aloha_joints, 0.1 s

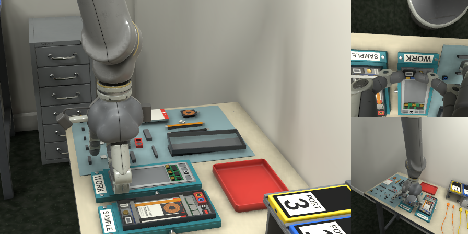R joints 45 57 2 108 -10 17 -122, 411 -333 25, 0 0 -100, 19 98 0, 20, tips 0 -23 158, 30 116 164, 0 20 161, -30 116 164. Torso joints 913. Base. Camera 130 -1182 590, 38 81 -44, 91 -42 1
[0.790, 1.000, 0.034, 1.888, -0.180, 0.295, -2.123, 0.13, 0.000, -0.023, 0.158, 0.030, 0.116, 0.164, 0.000, 0.020, 0.161, -0.030, 0.116, 0.164, 0.913, 0.000, 0.000, 0.000]

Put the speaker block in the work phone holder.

[0.787, 1.005, 0.033, 1.886, -0.179, 0.290, -2.120, 0.03, 0.000, -0.023, 0.158, 0.030, 0.115, 0.164, 0.000, 0.017, 0.159, -0.030, 0.116, 0.164, 0.913, 0.000, 0.000, 0.000]
